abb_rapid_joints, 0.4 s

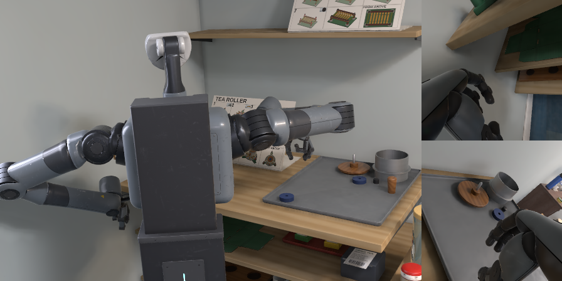R joints 48 81 -55 115 61 -109 138, 516 -411 911, 0 1 -100, -10 -99 -1, 35, tips 16 21 123, 26 72 124, 6 73 124, -13 40 66. L joints -5 76 -48 131 -2 -54 85, 401 258 723, 0 0 -100, -100 -9 0, 16, tips 18 -24 107, 26 -69 109, 6 -44 75, -13 -40 67. Torso joints 596. Base. Camera -1278 -102 1530, 96 1 -29, -1 -100 -7
T_ROB_R: MoveAbsJ [47.9,81.3,-55.3,115.2,61.2,-109.2,138.0], vmax, fine, tool0;
T_ROB_R: g_MoveTo 35.0;
T_ROB_R: Set_thumb [16.2,21.0,123.4];
T_ROB_R: Set_index [25.8,72.4,124.5];
T_ROB_R: Set_middle [5.6,72.7,124.5];
T_ROB_R: Set_ring [-13.1,40.0,66.4];
T_ROB_L: MoveAbsJ [-5.5,75.8,-48.4,131.4,-2.1,-53.8,84.9], vmax, fine, tool0;
T_ROB_L: g_MoveTo 15.9;
T_ROB_L: Set_thumb [17.5,-24.0,107.4];
T_ROB_L: Set_index [26.0,-68.8,109.0];
T_ROB_L: Set_middle [5.6,-43.9,74.9];
T_ROB_L: Set_ring [-13.1,-40.4,66.6];
Set_torso [596.3];
Set_base [0.0,0.0,0.0];

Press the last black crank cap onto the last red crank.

T_ROB_R: MoveAbsJ [43.5,86.6,-53.3,105.3,67.5,-108.1,143.7], vmax, fine, tool0;
T_ROB_R: g_MoveTo 35.5;
T_ROB_R: Set_thumb [16.3,21.0,123.4];
T_ROB_R: Set_index [26.3,72.3,124.5];
T_ROB_R: Set_ring [-13.2,40.0,66.5];
T_ROB_L: MoveAbsJ [-5.5,76.3,-48.1,132.0,-1.7,-54.0,84.9], vmax, fine, tool0;
T_ROB_L: g_MoveTo 16.1;
T_ROB_L: Set_thumb [17.6,-23.8,107.4];
T_ROB_L: Set_index [26.3,-68.1,109.0];
T_ROB_L: Set_middle [5.6,-44.0,74.2];
T_ROB_L: Set_ring [-13.1,-40.4,66.7];
Set_torso [593.1];
